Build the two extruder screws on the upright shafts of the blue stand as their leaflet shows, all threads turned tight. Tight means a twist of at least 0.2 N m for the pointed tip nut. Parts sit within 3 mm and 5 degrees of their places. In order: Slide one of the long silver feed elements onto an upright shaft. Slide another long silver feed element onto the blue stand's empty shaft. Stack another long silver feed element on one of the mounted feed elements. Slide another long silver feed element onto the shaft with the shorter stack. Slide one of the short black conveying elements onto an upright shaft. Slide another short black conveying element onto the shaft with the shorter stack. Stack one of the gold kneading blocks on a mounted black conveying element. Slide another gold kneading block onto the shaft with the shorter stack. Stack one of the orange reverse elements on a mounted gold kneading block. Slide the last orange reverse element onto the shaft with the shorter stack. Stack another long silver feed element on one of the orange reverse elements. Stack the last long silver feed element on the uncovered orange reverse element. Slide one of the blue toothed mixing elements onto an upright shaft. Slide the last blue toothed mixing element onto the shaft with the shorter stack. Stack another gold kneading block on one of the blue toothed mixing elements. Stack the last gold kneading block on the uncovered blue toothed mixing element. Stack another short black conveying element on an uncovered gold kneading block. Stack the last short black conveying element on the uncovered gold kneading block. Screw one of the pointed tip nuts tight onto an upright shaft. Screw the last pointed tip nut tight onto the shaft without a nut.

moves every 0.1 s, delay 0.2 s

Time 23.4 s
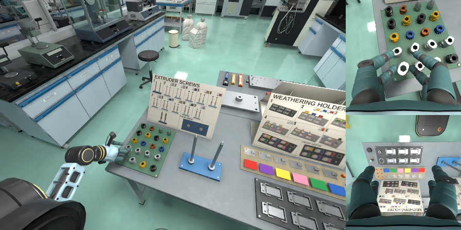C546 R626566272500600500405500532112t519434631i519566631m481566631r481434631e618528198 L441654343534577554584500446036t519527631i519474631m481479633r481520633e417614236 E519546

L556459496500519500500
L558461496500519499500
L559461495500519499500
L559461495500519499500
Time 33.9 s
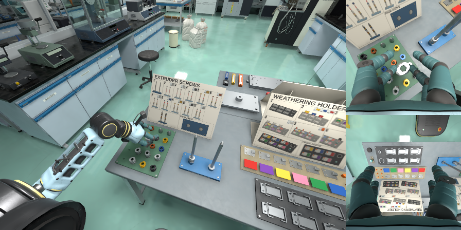C546 R626566272500600500405500532112t519434631i519566631m481566631r481434631e617528198 L479627344551577538559501420037t519527631i519473631m481480633r481521633e405610265 E519546

L555461482500506499500
L555461482500506499500
L556462482500506499500
L557465482500506500500
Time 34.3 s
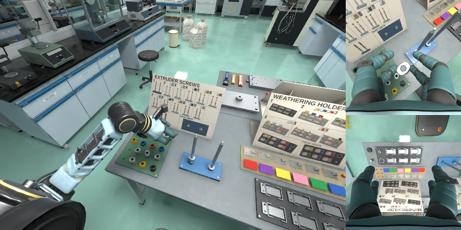C546 R626566272500600500405500532112t519434631i519566631m481566631r481434631e617528198 L499613338554577535554500416037t519527631i519473631m481480633r481521633e415612280 E519546

L560472483500505500500
L563481485500505499500
L566491487500506499500
L565500489500506499500
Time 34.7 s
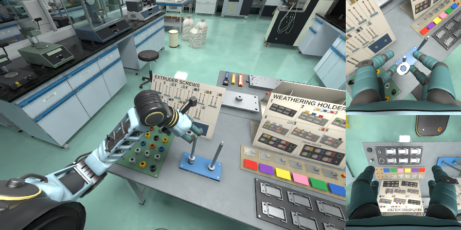C546 R626566272500600500405500532112t519434631i519566631m481566631r481434631e617528198 L520602332555577532549501413037t519527631i519473631m481480633r481521633e434612295 E519546

L556504491500505499500
L543504492
L527503495500502499500
L514502497
